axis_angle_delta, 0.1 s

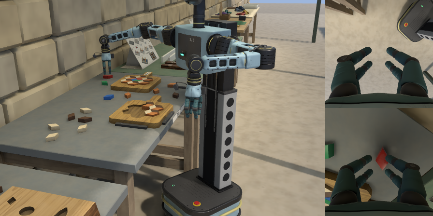R 274 -718 52, 0 2 -100, -43 -90 -2, 28, tips 19 -22 131, 19 22 131, -19 22 131, -19 -22 131. L 395 387 116, 0 0 -100, -81 -59 0, 31, tips 18 24 131, 19 -24 131, -19 -24 131, -19 24 131. Base. Camera 1291 1486 672, -52 -78 -35, -83 56 -1

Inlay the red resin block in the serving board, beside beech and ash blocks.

right position: -0.3 -1.0 -1.9; rotation: -0.95 0.26 -0.15 1.1; gripper: 2.8; index: 0.0 0.0 0.0; middle: 0.0 0.0 0.0; ring: 0.0 0.0 0.0
left position: 0.0 0.0 0.0; thumb: 0.0 0.0 0.0; index: 0.0 0.0 0.0; middle: 0.0 0.0 0.0
base: 0.0 0.0 0.0
